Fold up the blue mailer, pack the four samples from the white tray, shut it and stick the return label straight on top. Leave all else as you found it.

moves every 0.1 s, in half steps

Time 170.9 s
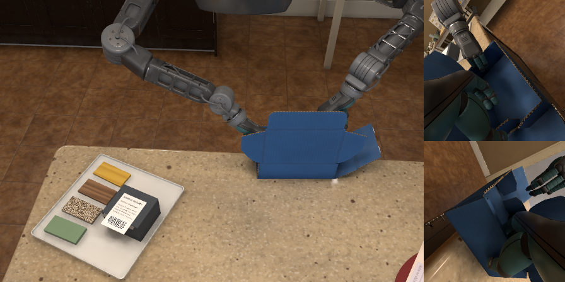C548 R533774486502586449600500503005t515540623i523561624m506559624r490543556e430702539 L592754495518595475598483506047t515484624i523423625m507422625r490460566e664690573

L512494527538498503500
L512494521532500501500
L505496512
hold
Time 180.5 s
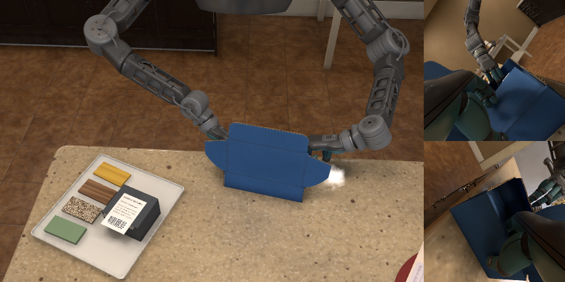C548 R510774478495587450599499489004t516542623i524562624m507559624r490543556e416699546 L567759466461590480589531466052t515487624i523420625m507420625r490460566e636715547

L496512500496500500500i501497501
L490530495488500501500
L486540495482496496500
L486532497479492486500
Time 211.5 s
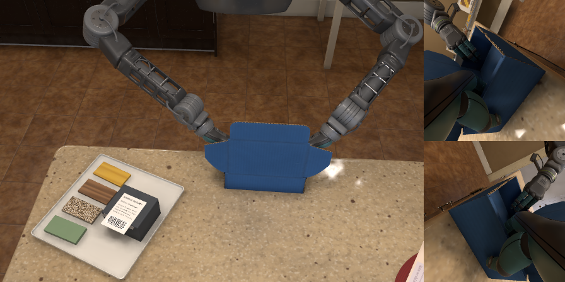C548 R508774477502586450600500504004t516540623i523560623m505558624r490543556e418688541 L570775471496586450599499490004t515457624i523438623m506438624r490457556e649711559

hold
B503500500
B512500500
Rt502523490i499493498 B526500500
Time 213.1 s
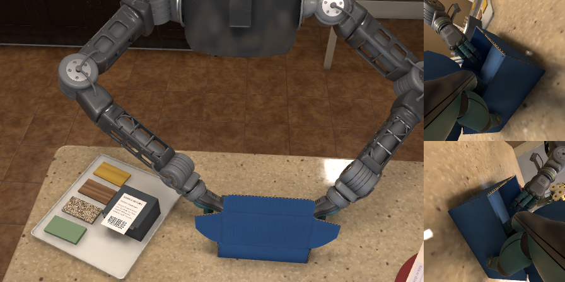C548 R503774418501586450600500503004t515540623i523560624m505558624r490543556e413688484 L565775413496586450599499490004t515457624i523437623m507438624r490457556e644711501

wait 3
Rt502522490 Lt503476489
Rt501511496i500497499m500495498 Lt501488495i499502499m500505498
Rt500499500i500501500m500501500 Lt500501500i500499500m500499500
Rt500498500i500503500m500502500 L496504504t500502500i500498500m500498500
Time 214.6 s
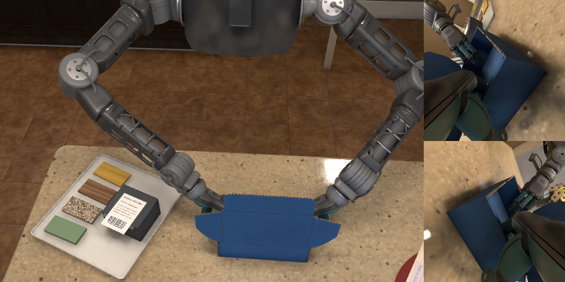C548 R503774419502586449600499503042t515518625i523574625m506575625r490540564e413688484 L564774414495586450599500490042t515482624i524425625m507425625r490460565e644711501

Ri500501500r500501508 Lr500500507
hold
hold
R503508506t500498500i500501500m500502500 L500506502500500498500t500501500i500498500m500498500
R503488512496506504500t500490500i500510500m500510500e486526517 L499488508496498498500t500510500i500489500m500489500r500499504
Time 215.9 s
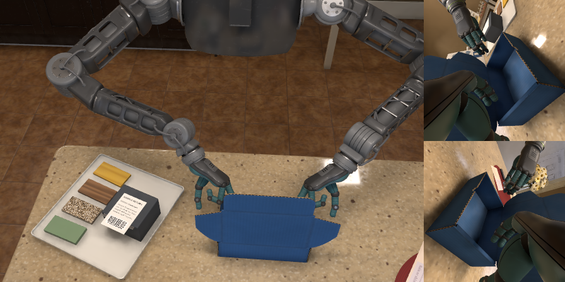C548 R498754427489584446595493470062t515508624i523585625m506585625r490540566e401698499 L570752421501583445599505509063t515492624i524415625m507414625r490460566e655698511

R467486517514528479500 L543470512522474520500
R465488517514528479500 L541470512522474520500
R463488517514528479500 L539472510524476522500
R463490517516530478500 L537472505522476522500
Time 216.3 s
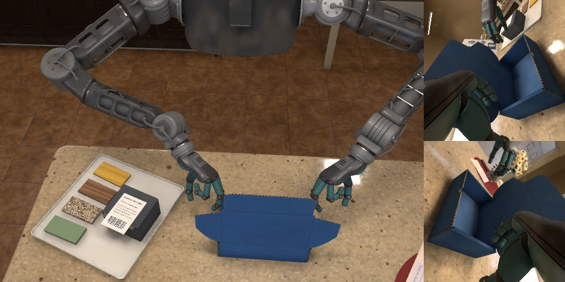C548 R491752431493590457586483451062t515508624i523585625m506585625r490540566e395699506 L578746424497591458595517528063t515492624i524415625m507414625r490460566e659690516

R463490517514530481500 L532476499522476520500
R461490516514530483500 L529480491524474520500
R459492516515532485500 L525482486524474520500
R457494516515534487500 L520484482522474520500
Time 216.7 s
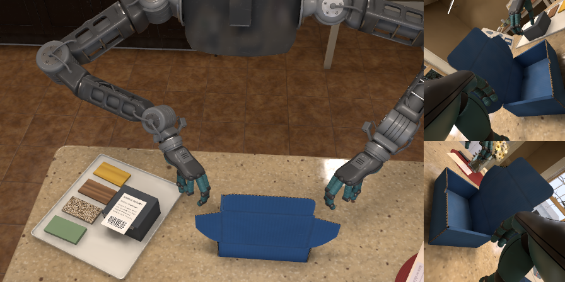C548 R483750435497595468571479432062t515508624i523585625m506585625r490540566e391698514 L584742423489595471585524548063t515492624i524415625m507414625r490460566e661686518

R459498516513534489500 L516484478522474520500
R457498514513534491500e482488526 L514486475522474520500
R455500514513534491500e486484521 L511488471522476522500
R453500514513536493500e488488521 L511490467522476522500
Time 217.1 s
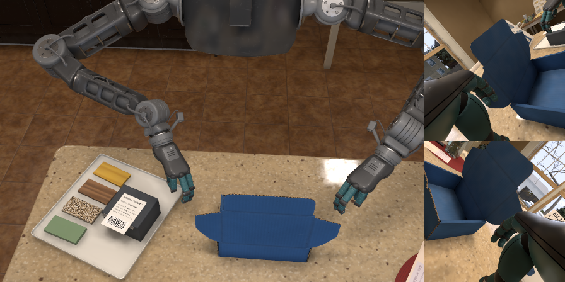C548 R475749438498597477551481416062t515508624i523585625m506585625r490540566e387696519 L586739419479596483571527565063t515492624i524415625m507414625r490460566e660687517

R453504514516536495500 L509490467522474520500
R453504514516536495500 L509490467522474520500
R453502514514534495500 L509492467522474520500
R449504517514536495500 L509490465524474520500
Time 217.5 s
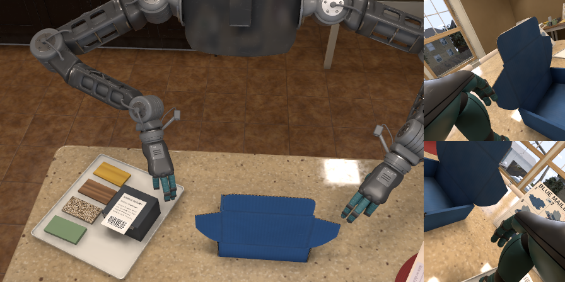C548 R465750441498599487528489405062t515508624i523585625m506585625r490540566e385695523 L588737412467594493554525581063t515492624i524415625m507414625r490460566e658690514

R448504519512536495500 L507490465522474520500
R444506523512536495500 L507490465522474520500
R439508532510536495500 L509492469522476520500
R431510539508538497500 L509492469522476520500
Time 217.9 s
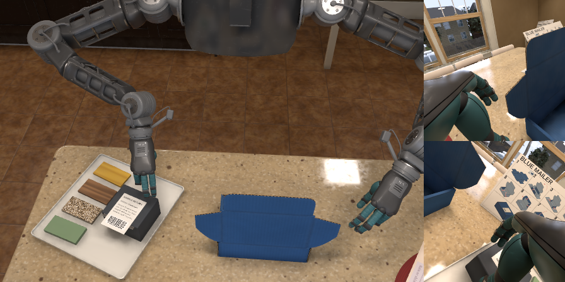C548 R454751446500600496502496400062t515508624i523585625m506585625r490540566e382691530 L589735406454589501536517592063t515492624i524415625m507414625r490460566e656693509

R422512545506538497500 L509492467522474520500
R417516554504538500500 L509492467522474520500
R411520561502538500500 L507492467522474520500
R412522565502538500500 L507492469522474520500
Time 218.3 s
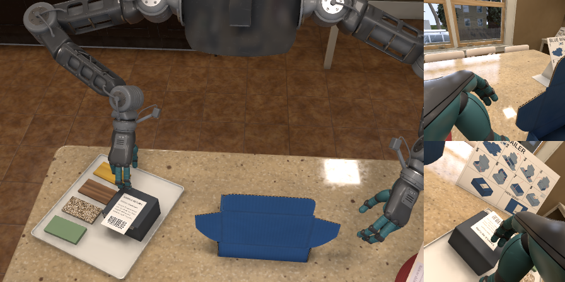C548 R438754457500600498476498403062t515508624i523585625m506585625r490540566e379683542 L590733399441581505517506598063t515492624i524415625m507414625r490460566e654696506

R418530568502534500500 L506496477515482515500
R424540571500530502500 L503498490509492507500
R439552576500524502500 L500500498502498502500
R449560577500520500500 L500500500
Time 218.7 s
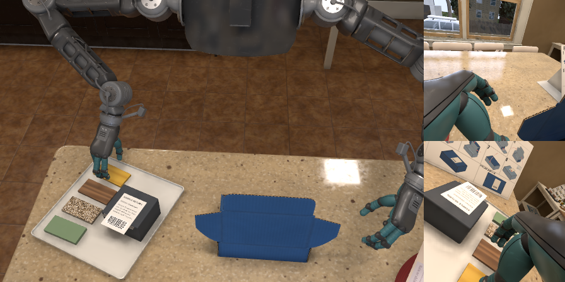C548 R422762471499600498456498410062t515508624i523585625m506585625r490540566e378673554 L591732396435576506508500600063t515492624i524415625m507414625r490460566e652696504

R467546557502512500500
R485524528502506500500
hold
R500500498
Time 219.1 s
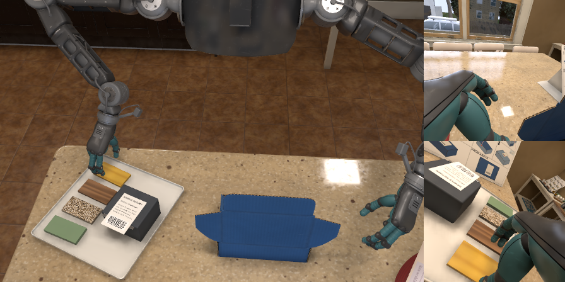C548 R418768478500600499450499413062t515508624i523585625m506585625r490540566e378671557 L591732396435576505508500600063t515492624i524415625m507414625r490460566e652696504

hold
hold
R504528500
R508556499
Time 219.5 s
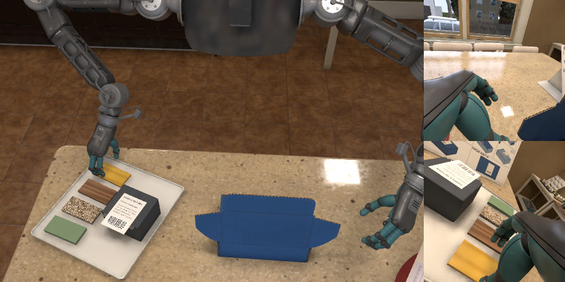C548 R418771478499600499451499413062t515508624i523585625m506585625r490540566e378672556 L591732396436576505508500600063t515492624i524415625m507414625r490460566e652696504

R508566501
R504554502
R498542502
R500534500
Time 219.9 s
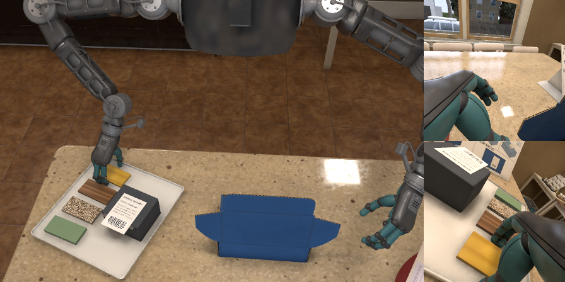C548 R419779477500600498451498413063t515505624i523585625m506583624r490540566e378679552 L591732396435576505508500600063t515492624i524415625m507414625r490460566e652696504

R501532506
hold
R503532510t501506501i501502501m501504502
Rm501505502
Rt501507501i501503501m501506502
Rt501509500i500495500m500496501
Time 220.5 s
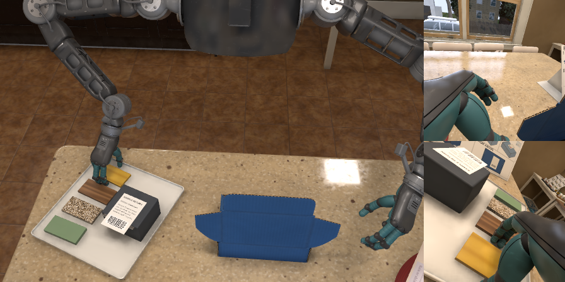C548 R418779477500600498451498413063t515504624i524583625m506582625r490540566e378679552 L590732396435576505508500600063t515492624i524415625m507414625r490460566e652696504

Rt500508501
hold
Rt500508501i500495501m500496501
Rt501508500i500495500m500496500
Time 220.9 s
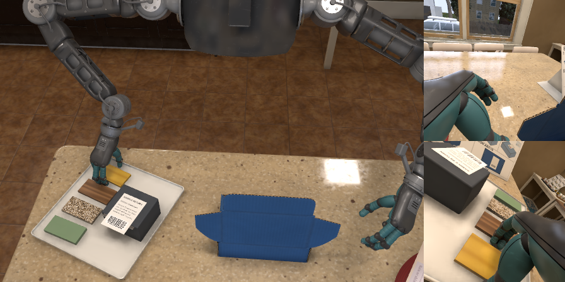C548 R418779476500600498451498413063t514502624i523581625m506579625r490540566e378679552 L590732396435576505508500600063t515492624i524415625m507414625r490460566e652696504

Rt501502500
Ri500495500m500496500
Rm500496501
hold
Ri501500500m500496500
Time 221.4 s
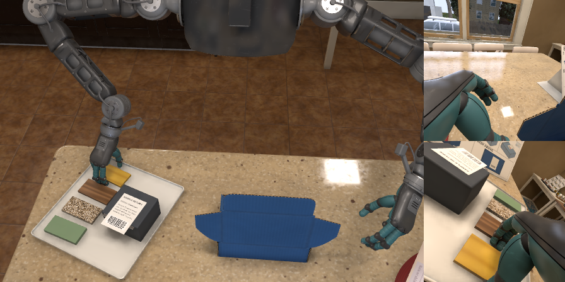C548 R418779476500600498451498413062t515501624i523579625m506576625r490540566e378679552 L590732396435576505508500600063t515492624i524415625m507414625r490460566e652696504

hold
hold
Rm500496501
Ri500500501
hold
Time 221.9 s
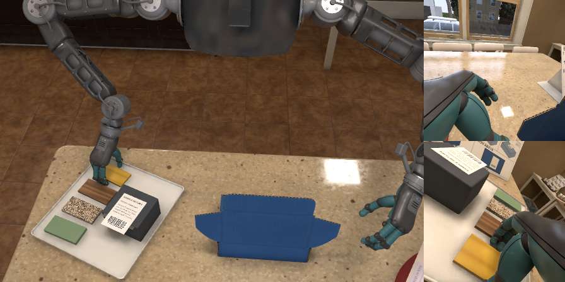C548 R418779476500600498451498413061t515501624i524580625m506573625r490540566e378679552 L590732396435576505508500600063t515492624i524415625m507414625r490460566e652696504

Rt500507500i500498500m500500501
Rt500513501i500496500m500497500r500501498
Rt501519500i499493499m500495498r500500497
Rt501519500m500494499r500500497
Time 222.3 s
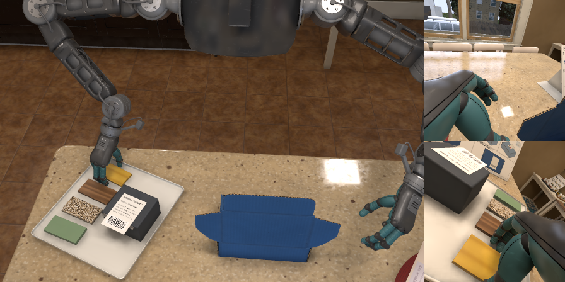C548 R418779476500600498451498413058t514502624i523581625m506571624r490540564e378679552 L590732396435576505508500600063t515492624i524415625m507414625r490460566e652696504

Rt501519500i499491500r500500497
Rt501519500i500490500m500496500r500500497
Rr500500497
hold
Rt502522499i500489499m500495498r500501497
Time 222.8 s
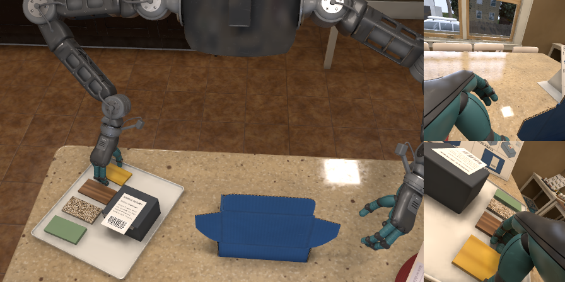C548 R418779476500600498451498413057t514503624i523581625m506570624r490540560e378679552 L590732396435576505508500600063t515492624i524415625m507414625r490460566e652696504

Rt502526499i499487499m500494498
Rt502527498r500501498
Rt502527498i499487499m499493498r500501498
Rt502527498
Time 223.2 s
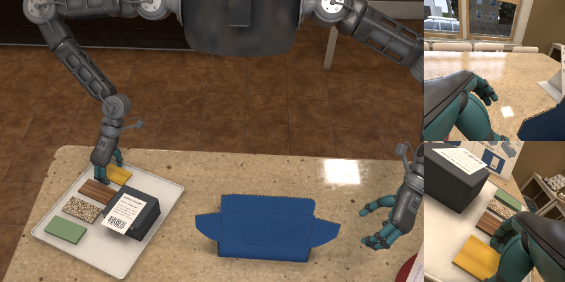C548 R418779476500600498451498413054t514504624i523578625m506569624r490542557e378679552 L590732396435576505508500600063t515492624i524415625m507414625r490460566e652696504

hold
Rt502528498i499491499m500491498r500501500
hold
R503522512t502526498r500501500
R501504510t502524498i500495499m500492498
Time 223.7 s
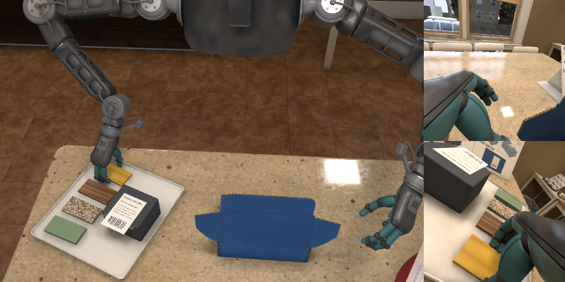C548 R419779477500600499451499413050t514506624i523572624m506570624r490543556e378679552 L591732396435576505508500600063t515492624i524415625m507414625r490460566e652696504

R498478504t502522498
R489446491t501520498i500495499m500491498
R481418472t501517499
R480410458498498500500
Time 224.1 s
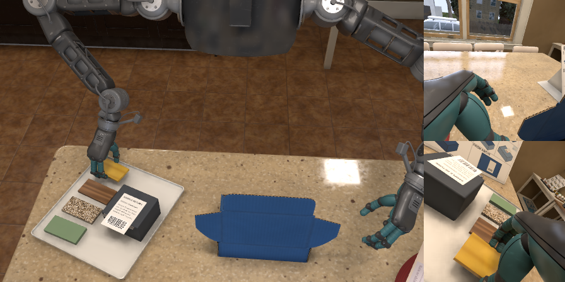C548 R417770475499600499450499413050t515508624i524573625m507572625r490543556e378673555 L591732396436576505508500600063t515492624i524415625m507414625r490460566e652696504

R491412449500496500500
R505416441500494500500
R533432443500492500500
R568458449500490500500
